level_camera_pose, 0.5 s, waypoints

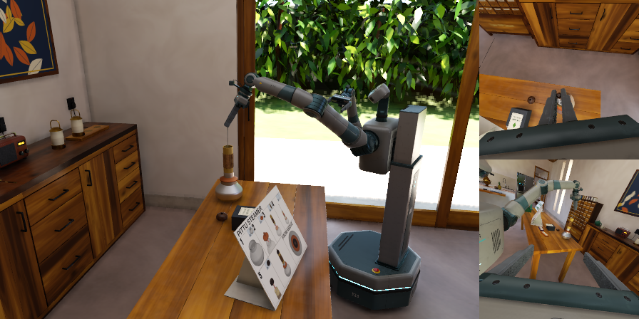R 629 514 2476, -62 26 -74, -78 -12 62, 128. L -68 466 1860, -50 86 -5, -10 0 100, 11. Base. Camera 890, 0 34 94, 100 1 0
R657629869438526426422488562128 L483617715450586495490500600011 B500500500

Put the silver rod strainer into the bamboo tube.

R657629869437526426422488562128 L483637715450586495490500600000
